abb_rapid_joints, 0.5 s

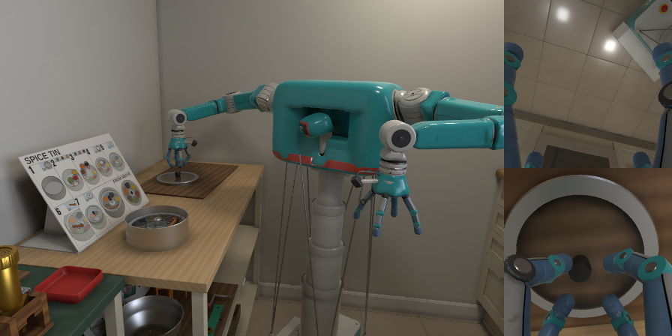R joints -50 71 35 99 81 -79 14, 156 -675 87, 0 0 -100, 87 -50 0, 40, tips 0 -27 123, 26 0 123, 0 27 123, -26 0 123. L joints 56 74 -59 123 -96 86 -30, 374 310 149, 0 0 -100, 0 -100 0, 126, tips 0 73 123, 73 0 123, 0 -73 123, -73 0 123. Torso joints 528. Base. Camera 1222 518 492, -78 -57 -26, -59 80 2
T_ROB_R: MoveAbsJ [-49.6,71.4,35.3,99.1,81.3,-79.2,13.9], vmax, fine, tool0;
T_ROB_R: g_MoveTo 40.2;
T_ROB_R: Set_thumb [0.0,-26.7,123.3];
T_ROB_R: Set_index [26.2,0.0,122.8];
T_ROB_R: Set_middle [0.0,26.9,122.7];
T_ROB_R: Set_ring [-26.3,0.0,122.7];
T_ROB_L: MoveAbsJ [55.9,74.0,-58.6,122.5,-95.9,86.0,-30.1], vmax, fine, tool0;
T_ROB_L: g_MoveTo 126.1;
T_ROB_L: Set_thumb [0.0,72.7,123.1];
T_ROB_L: Set_index [72.8,0.0,123.1];
T_ROB_L: Set_middle [0.0,-72.8,123.1];
T_ROB_L: Set_ring [-72.8,0.0,123.1];
Set_torso [527.8];
Set_base [0.0,0.0,0.0];

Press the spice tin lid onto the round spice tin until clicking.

T_ROB_R: MoveAbsJ [-49.2,70.3,33.9,97.0,80.3,-77.8,11.8], vmax, fine, tool0;
T_ROB_R: g_MoveTo 39.9;
T_ROB_R: Set_index [26.3,0.0,122.8];
T_ROB_R: Set_middle [0.0,27.0,122.7];
T_ROB_R: Set_ring [-26.4,0.0,122.6];
T_ROB_L: MoveAbsJ [55.9,73.9,-58.6,122.5,-95.9,86.0,-30.1], vmax, fine, tool0;
